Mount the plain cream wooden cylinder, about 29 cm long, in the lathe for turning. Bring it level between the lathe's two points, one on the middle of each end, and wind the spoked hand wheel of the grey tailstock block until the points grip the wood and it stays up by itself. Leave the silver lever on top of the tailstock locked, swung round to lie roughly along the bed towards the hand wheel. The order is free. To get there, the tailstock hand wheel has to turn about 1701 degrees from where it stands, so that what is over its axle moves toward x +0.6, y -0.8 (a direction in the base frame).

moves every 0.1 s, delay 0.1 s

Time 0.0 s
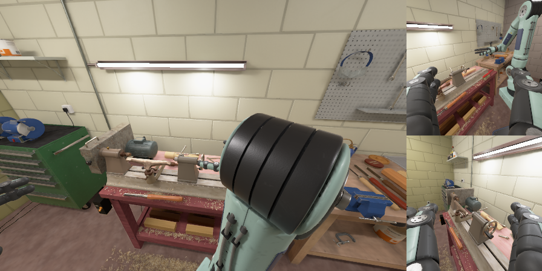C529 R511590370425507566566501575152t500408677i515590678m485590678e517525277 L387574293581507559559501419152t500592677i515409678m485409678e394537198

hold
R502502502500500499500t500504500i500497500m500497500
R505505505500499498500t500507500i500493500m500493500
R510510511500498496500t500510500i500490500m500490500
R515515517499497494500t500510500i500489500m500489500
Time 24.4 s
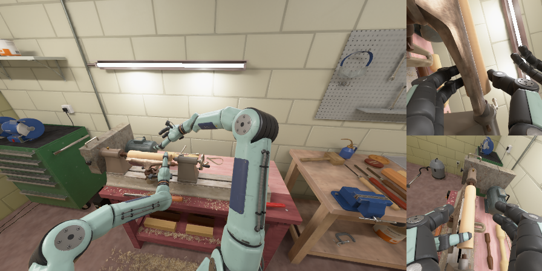C529 R431605424418552523514479597088t500444677i515554678m485554678e533542336 L435641424485485598518402488049t500538676i515462678m485469678e405606291

L497498500
L496499501
hold
L495499500
L500499499500500501500
hold
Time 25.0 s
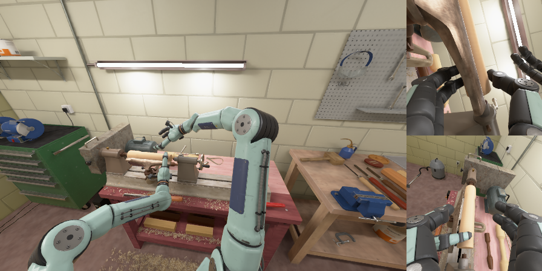C529 R431605424418552523514479597088t500444677i515554678m485554678e533542336 L435641424486486598518402488049t500537676i515462678m485469678e404606290

hold
hold
L499498500
hold
R503499499501500500500t500497500i500504500m500504500 L499498500501499502500
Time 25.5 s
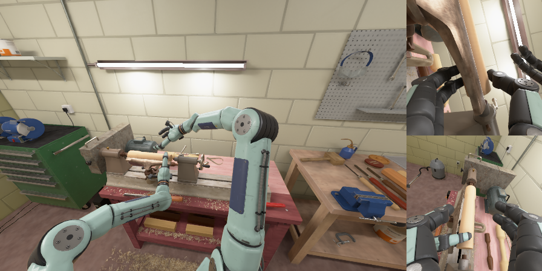C529 R431605424418552523514479597088t500444677i515554678m485554678e533542336 L435641424486486598518402488049t500538676i515462678m485469678e405606290

R507498498502500500500t500493500i500507500m500507500
R515496497505500499500t500490500i500510500m500510500
R524495496508500498500t500489500i500511500m500512500 L499498499500500502500
R534492494512500498500t500488500i500512500m500512500
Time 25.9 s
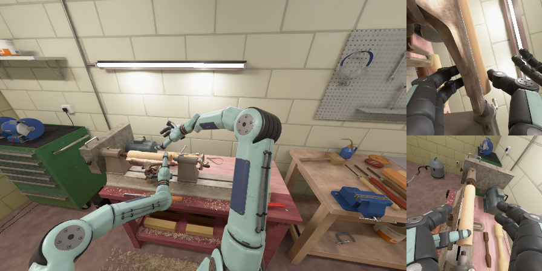C529 R436604423418552526514474596103t500436677i515562678m485561678e536539331 L435641424485485598518402488049t500538676i515462678m485469678e405606290

R543491493514500498500t500488500i500512500m500512500
R549490492516500498500t500490500
R551489491517500497500
R551489491517499497500t500498500 L499499500
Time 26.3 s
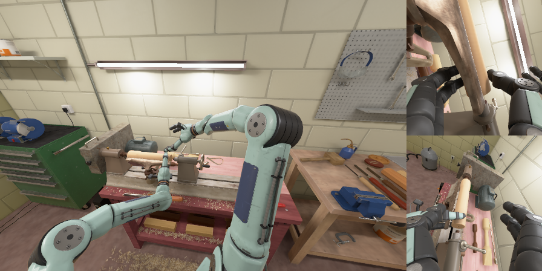C529 R454600421420547537513454588129t500423677i515574678m485574678e538533316 L435640424485485598518402488049t500538676i515462678m485469678e405606290

R551489492517499497500t500501500
R551493492516499498500
R551499490513500498500
R549508487509500498500
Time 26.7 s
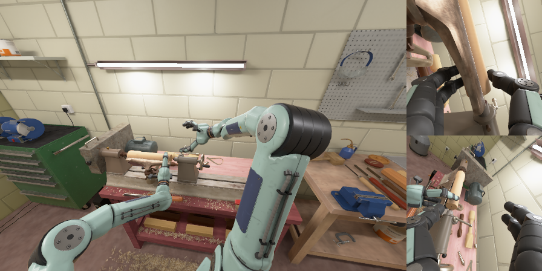C529 R476596417421540547511434574129t500423677i515575678m485575678e539529304 L435641424485485598518402488049t500538676i515462678m485469678e405606291

R546518485505499499500
R544524484
R544527484
R542529484
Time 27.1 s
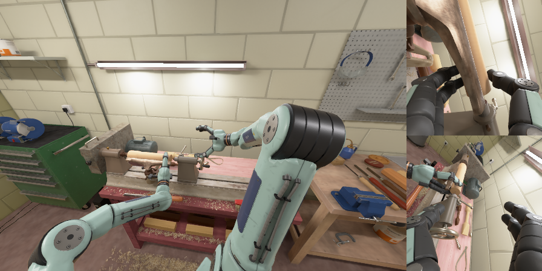C529 R495604411422537550510429569129t500423677i515575678m485575678e540529303 L435641424485486598518402488049t500538676i515462678m485469678e405606290

R540532485
R531538492
R518545502
R505548511
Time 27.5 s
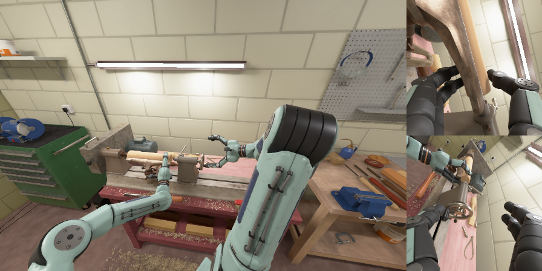C529 R511620407421537549510429569129t500423677i515575678m485575678e544533313 L435640424485486598518402488049t500538676i515462678m485469678e405606291

R496545518
R491531521
R488513521
R489500518
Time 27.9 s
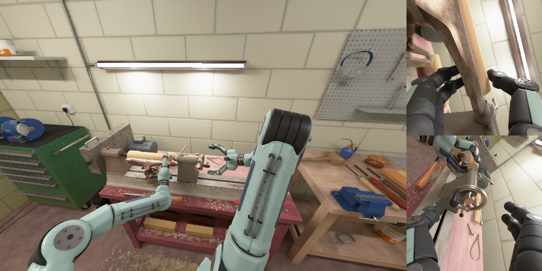C529 R509634414421537549510429570129t500423677i515575678m485575678e547540326 L435641424485486598518402488049t500538676i515462678m485469678e405606290

R492495514
R495495508
R498497503
R499498500
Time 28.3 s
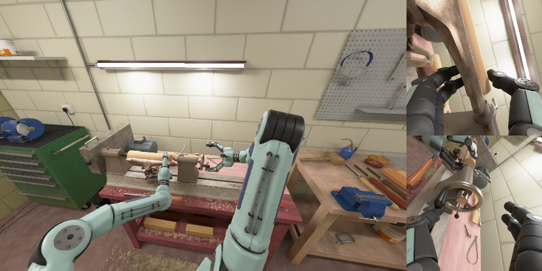C529 R506633420421538549509429570129t500423677i515575678m485575678e546540328 L435641424485486598518402488049t500538676i515462678m485469678e405606290

hold
hold
hold
hold
R499491494
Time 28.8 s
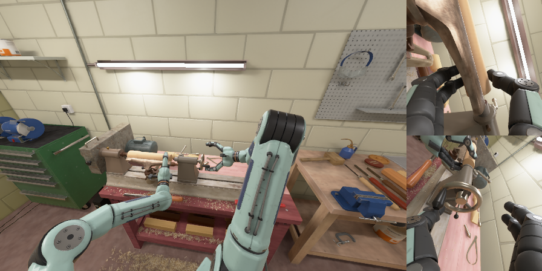C529 R506632420421538549510429570129t500423677i515575678m485575678e546540328 L435641424485486598518402488049t500538676i515462678m485469678e405606291

R498481490
R499467493
R500457502
R502458519
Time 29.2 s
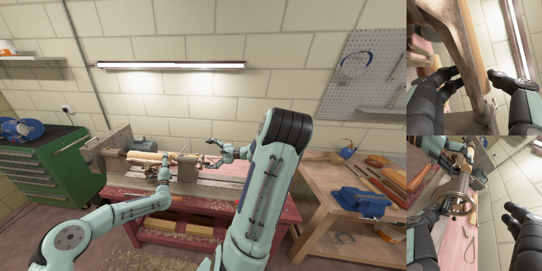C529 R506618419421538549509429570131t500422677i515575678m485575678e544535319 L435640424485485598518402488049t500538676i515462678m485469678e405606291

R505468534t500501500
R507487546t500502500
R507505549
R506524542t500502500e510524539
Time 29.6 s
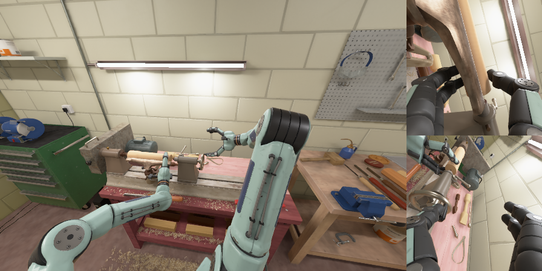C529 R508613435421538548509430571131t500422676i515575678m485575678e545540328 L435641424485486598518402488049t500538676i515462678m485469678e405606291

R505537530 Lt500479495m500518494
R503546512
R499549494
R496543474
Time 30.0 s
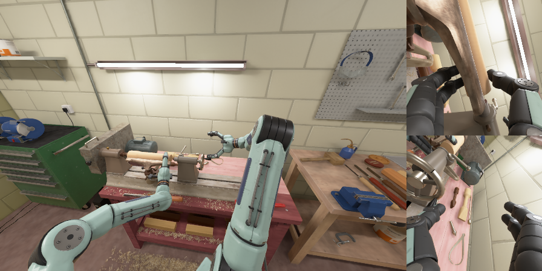C529 R509631442421538548509429570128t500425677i515575678m485575678e549549340 L435641424485486598518402488049t500538676i515462678m485469678e405606290

R495531460
R493511452
R492494451t500498500
R492475458
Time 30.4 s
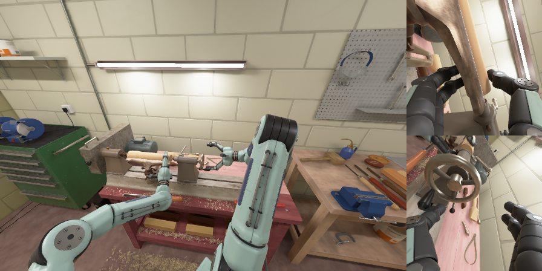C529 R507638424422537550510429569128t500425677i515575678m485575678e549544333 L435641424485485598518402488049t500538676i515462678m485469678e405606290

R494461469t500497499
R497452488
R500451506
R503459525
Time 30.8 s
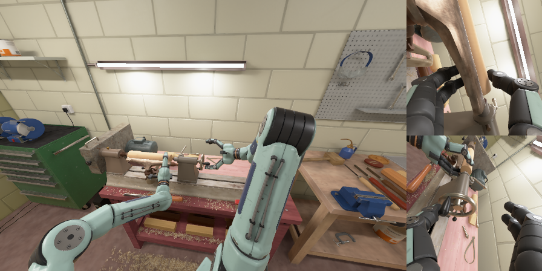C529 R506618419422538549510429570133t500420675i515575678m485575678e544535318 L435641424485485598518402488049t500538676i515462678m485469678e405606291

R505471539t500502501
R507489547t500503501
R508506548t500504501
R506525540t500504501
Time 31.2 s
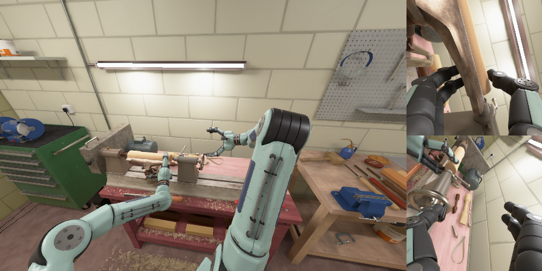C529 R508614436421538548509430570132t500421676i515575678m485575678e546540328 L435641424485486598518402488049t500538676i515462678m485469678e405606291

R504539529t500504501
R501547510
R499548492
R497541472t500498500
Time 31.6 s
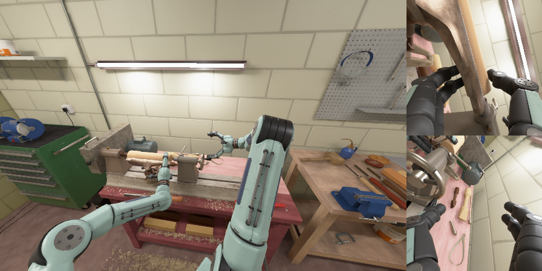C529 R509632441421538548509429570127t500426677i515575678m485575678e549549340 L435641424485486598518402488049t500538676i515462678m485469678e405606290

R495529459
R493510452t500497500
R492492452t500497499
R493473459t500497499
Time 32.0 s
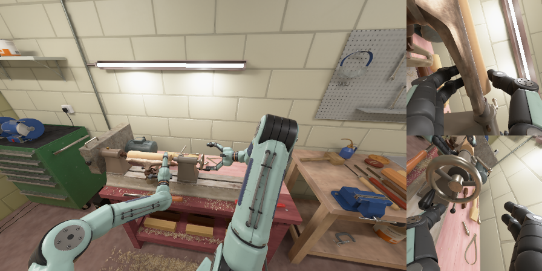C529 R506636421422537550510429569129t500424677i515575678m485575678e548544332 L435641424485485598518402488049t500538676i515462678m485469678e405606290

R494459471t500497499
R497452489
R500452508
R504460527t500501500
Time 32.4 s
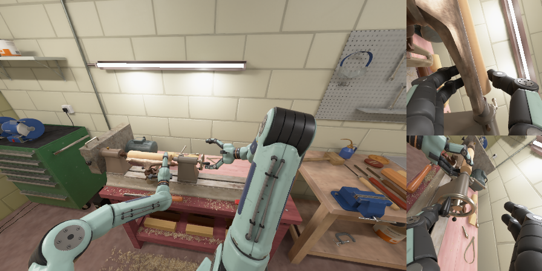C529 R506619418422538549510429570133t500420676i515575678m485575678e544535318 L435641424485485598518402488049t500538676i515462678m485469678e405606291

R506471540t500503500
R507490547
R507508548t500504501
R506528540t500503501
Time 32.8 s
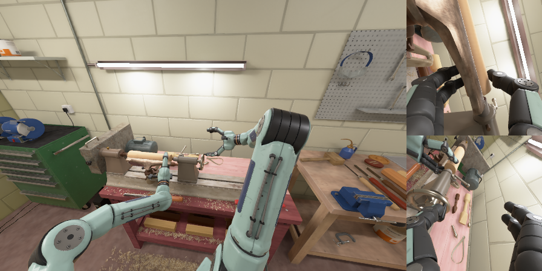C529 R508615438421538548509430570130t500422676i515575678m485575678e546541329 L435641424485486598518402488049t500538676i515462678m485469678e405606291

R504541527t500503501e512526534
R501548507
R500548489
R496539471
